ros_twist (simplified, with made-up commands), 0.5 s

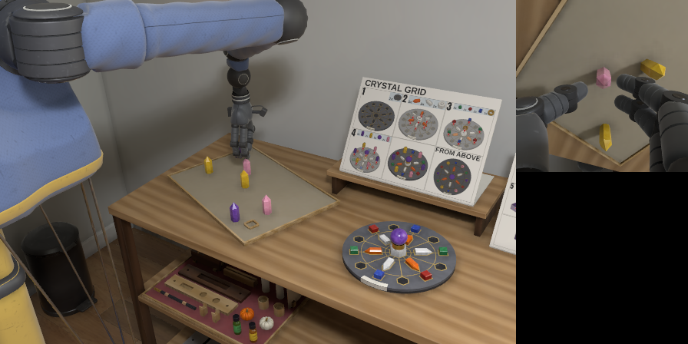R 798 24 104, -1 -1 -100, -91 -42 1, 36, tips 0 -30 177, 15 28 178, -15 28 178. Base. Camera -411 -1238 981, 62 62 -48, 68 -73 -7

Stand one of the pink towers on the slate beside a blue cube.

twist: {linear: {x: -0.001, y: 0.000, z: -0.020}, angular: {x: 0.00, y: 0.00, z: 0.00}}
gripper: {position: 0.036}
thumb: {thumb_x: 0.000, thumb_y: 0.000, thumb_z: 0.000}
index: {index_x: 0.000, index_y: 0.000, index_z: 0.000}
middle: {middle_x: 0.000, middle_y: 0.000, middle_z: 0.000}
cmd_vel: {linear: {x: 0.000, y: 0.000}, angular: {z: 0.000}}
